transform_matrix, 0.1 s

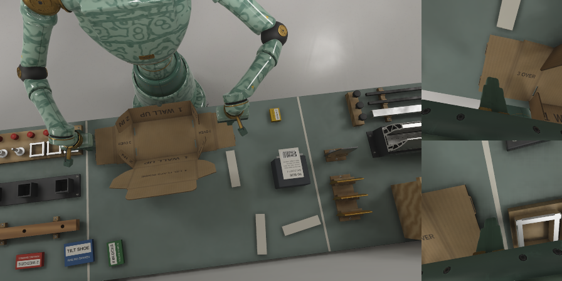R 440 -292 12, 1 4 -100, -2 -100 -4, 0. L 445 279 86, 1 -4 -100, -2 -100 4, 0. Base. Camera 777 156 1160, -24 4 -97, 16 99 0
right matrix: 1.000 -0.020 0.009 0.440 -0.020 -0.999 0.038 -0.292 0.008 -0.038 -0.999 0.012; gripper: 0.000
left matrix: 1.000 -0.018 0.008 0.445 -0.017 -0.999 -0.043 0.279 0.009 0.043 -0.999 0.086; gripper: 0.000
base: 0.000 0.000 0.000

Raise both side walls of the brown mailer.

right matrix: 1.000 -0.018 0.008 0.440 -0.019 -0.999 0.043 -0.292 0.007 -0.043 -0.999 0.007
left matrix: 1.000 -0.018 0.009 0.446 -0.017 -0.999 -0.038 0.306 0.009 0.038 -0.999 0.045
